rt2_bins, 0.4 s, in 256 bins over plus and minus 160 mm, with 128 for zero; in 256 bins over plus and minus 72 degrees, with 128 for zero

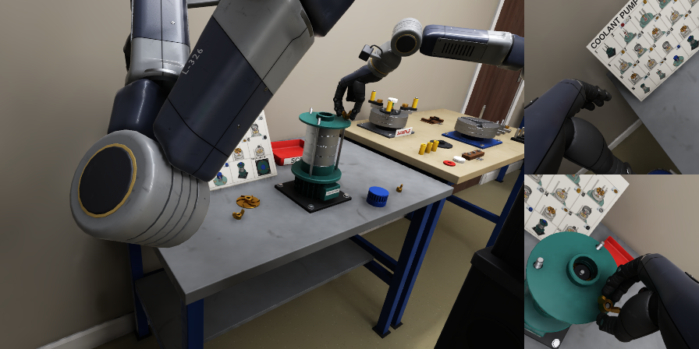R 501 -185 260, -1 0 -100, 98 21 -1, 23, tips 15 28 125, 24 66 125, 6 65 125, -10 40 66, -22 39 60. L 383 329 336, 0 0 -100, -100 0 0, 96, tips 15 12 123, 21 -106 124, 4 -106 125, -13 -107 122, -28 -104 102. Base. Camera -222 424 491, 80 -40 -43, -41 -91 8

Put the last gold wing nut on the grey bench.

0 128 128 127 128 128 128 255 128 132 128 128 123 128 128 123 128 128 128 128 128 128 128 128 128 128 128 128 128 0 128 128 128 128 128 128 128 128 128 128 128 128 128 128 128 128 128 128
